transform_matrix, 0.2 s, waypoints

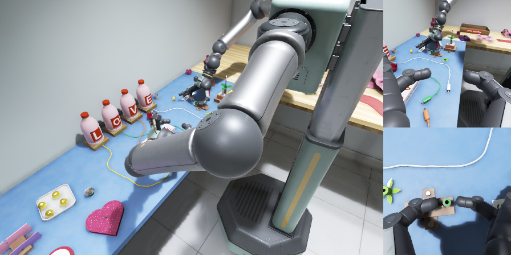R 499 -56 802, 12 62 -77, 99 -14 5, 26, tips 0 -23 129, 23 99 132, 0 20 131, -23 103 129. L 350 319 993, 13 -98 -14, -99 -14 0, 46, tips 0 33 129, 23 -96 135, 0 -31 131, -23 -103 129. Base. Camera -28 801 1492, 42 -63 -65, -85 -52 -4
right matrix: 0.080 0.989 0.124 0.499 0.769 -0.140 0.623 -0.056 0.634 0.046 -0.772 0.802; gripper: 0.026; thumb: 0.000 -0.023 0.129; index: 0.023 0.099 0.132; middle: 0.000 0.020 0.131; ring: -0.023 0.103 0.129
left matrix: 0.018 -0.991 0.135 0.350 -0.137 -0.136 -0.981 0.319 0.990 -0.001 -0.138 0.993; gripper: 0.046; thumb: 0.000 0.033 0.129; index: 0.023 -0.096 0.135; middle: 0.000 -0.031 0.131; ring: -0.023 -0.103 0.129
base: 0.000 0.000 0.000

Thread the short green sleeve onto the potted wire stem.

right matrix: 0.074 0.989 0.128 0.500 0.775 -0.138 0.616 -0.056 0.627 0.054 -0.777 0.800; gripper: 0.024; index: 0.023 0.102 0.130; middle: 0.000 0.019 0.130; ring: -0.023 0.102 0.129
left matrix: 0.018 -0.990 0.141 0.350 -0.144 -0.142 -0.979 0.319 0.989 -0.002 -0.145 0.993; gripper: 0.047; thumb: 0.000 0.033 0.130; index: 0.023 -0.101 0.131
